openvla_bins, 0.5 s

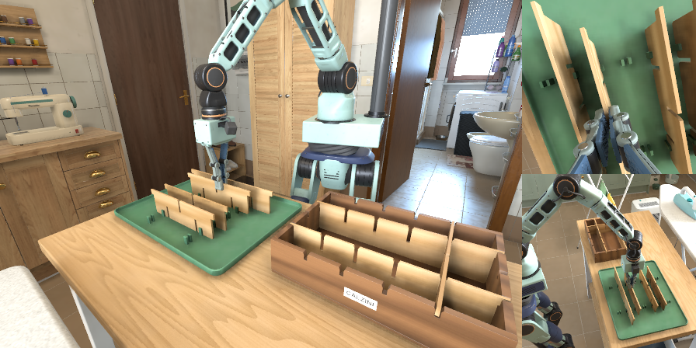R -114 24 739, 4 93 36, -61 30 -73, 4. Base. Camera 364, -4 -93 -36

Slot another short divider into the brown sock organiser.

142 69 90 128 146 135 0 128 128 128
